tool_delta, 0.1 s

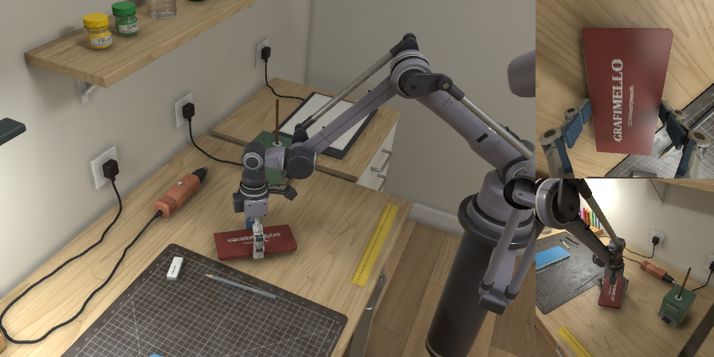R -4 871 899, 2 100 -7, 21 -7 -98, 94. Camera 888, 2 60 80, 100 -3 0

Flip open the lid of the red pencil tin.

R500500500500500500486
